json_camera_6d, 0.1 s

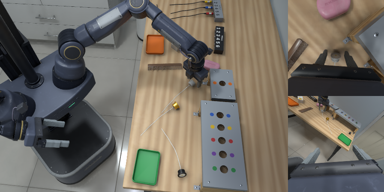R -283 131 867, 86 15 49, 39 45 -81, 110. L 240 -73 1188, 12 46 88, 61 66 -43, 56. Camera 992, -2 -54 -84
{"right": {"position": [-0.283, 0.131, 0.867], "rotation": [0.341, -0.882, -0.324, 0.386, 0.446, -0.807], "gripper": 0.110}, "left": {"position": [0.240, -0.073, 1.188], "rotation": [0.779, -0.594, 0.199, 0.614, 0.661, -0.431], "gripper": 0.056}}

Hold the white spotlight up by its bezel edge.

{"right": {"position": [-0.283, 0.131, 0.867], "rotation": [0.340, -0.883, -0.324, 0.386, 0.445, -0.808], "gripper": 0.110}, "left": {"position": [0.239, -0.073, 1.189], "rotation": [0.779, -0.594, 0.199, 0.614, 0.661, -0.431], "gripper": 0.050}}
